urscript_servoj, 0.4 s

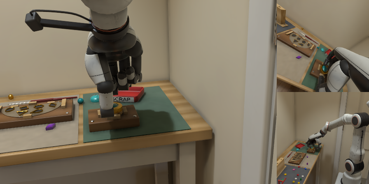R joints 42 -3 124 31 43 -81, 490 -241 37, 1 0 -100, 100 -1 1, 27, tips 23 33 154, 23 101 156, 9 62 105, -14 57 94, -30 55 84. Torso joints 325. Camera -144 -270 289, 94 -6 -33, -8 -100 -6
servoj([0.7284, -0.0574, 2.1558, 0.5326, 0.7564, -1.4185])
rq_move(204)
set_thumb([0.023, 0.033, 0.154])
set_index([0.023, 0.101, 0.156])
set_middle([0.009, 0.062, 0.105])
set_ring([-0.014, 0.057, 0.094])
set_little([-0.030, 0.055, 0.084])
set_torso([0.325])

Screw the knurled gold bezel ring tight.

servoj([0.7147, -0.0083, 2.0983, 0.5105, 0.7557, -1.3858])
rq_move(200)
set_index([0.022, 0.103, 0.158])
